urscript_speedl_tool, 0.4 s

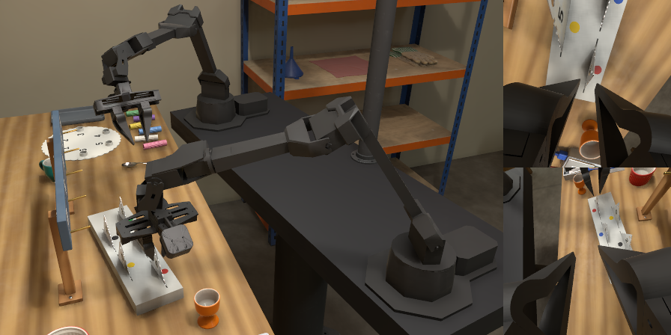R -253 507 1039, 32 77 -56, -87 0 -50, 30. L -181 646 797, -8 99 14, 86 0 51, 20. Camera 740, 0 49 87, 100 -1 0

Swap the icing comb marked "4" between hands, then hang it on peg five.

speedl(in_tool([0.000, 0.000, 0.000, 0.00, 0.00, 0.00]), a=5) # right
rq_move(139) # right
speedl(in_tool([-0.005, -0.002, 0.073, 0.02, 0.00, 0.00]), a=5) # left
rq_move(178) # left
